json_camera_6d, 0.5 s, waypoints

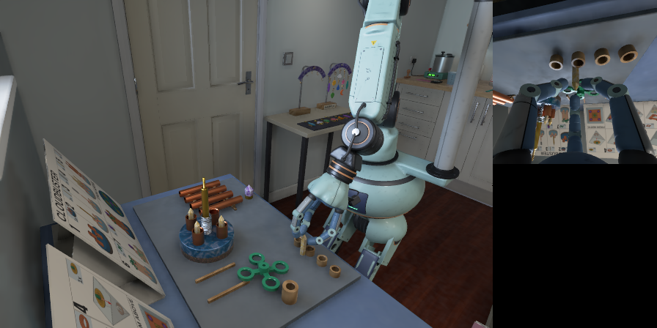R 134 160 689, -46 87 19, -4 19 -98, 25, tips 0 -21 147, 18 10 146, -18 10 146. Base. Camera 509, 1 -90 -43
{"arm": {"position": [0.134, 0.160, 0.689], "rotation": [0.889, 0.455, 0.050, -0.043, 0.193, -0.980], "gripper": 0.025, "thumb": [0.000, -0.021, 0.147], "index": [0.018, 0.010, 0.146], "middle": [-0.018, 0.010, 0.146]}, "base": [0.000, 0.000, 0.000]}

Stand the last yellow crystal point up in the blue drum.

{"arm": {"position": [0.133, 0.171, 0.694], "rotation": [0.886, 0.460, 0.052, -0.043, 0.195, -0.980], "gripper": 0.020, "thumb": [0.000, -0.016, 0.147], "index": [0.014, 0.008, 0.146], "middle": [-0.014, 0.008, 0.146]}, "base": [-0.001, 0.000, 0.000]}
